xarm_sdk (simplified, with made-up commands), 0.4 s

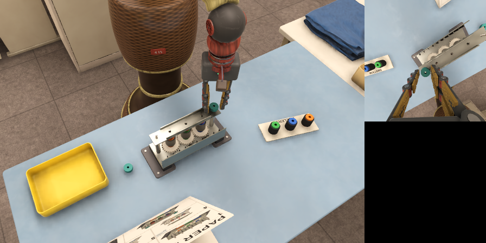R 589 149 147, 0 0 -100, -13 -99 0, 34. Base. Camera 1100 -4 817, -56 6 -82, 12 99 0
arm.set_servo_cartesian([589.1, 149.3, 146.7, 179.9, -0.2, -7.2])
arm.set_gripper_position(222)
base.move(0.0, 0.0, 0.0)

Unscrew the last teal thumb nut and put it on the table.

arm.set_servo_cartesian([589.1, 149.2, 146.1, 179.8, -0.1, -18.8])
arm.set_gripper_position(233)
